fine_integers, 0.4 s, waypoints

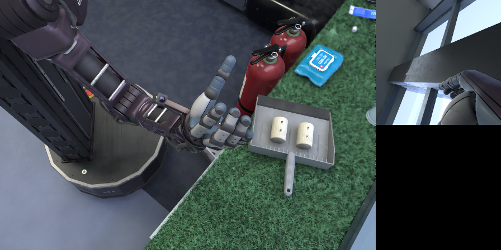R 365 -393 1092, 38 25 89, -25 -90 36, 81, tips 13 -10 103, 18 89 104, 3 90 105, -11 90 102, -24 88 86. Camera 305 -571 1361, 4 44 -90, 100 -10 0
36535,-39338,109245,4892,4526,27400,8060,1254,-1040,10328,1773,8904,10425,332,8966,10526,-1054,8996,10216,-2365,8788,8574

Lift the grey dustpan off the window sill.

47401,-28293,91771,16603,8645,27880,8060,1252,-1034,10329,1776,8898,10428,330,8961,10529,-1056,8989,10218,-2365,8784,8576
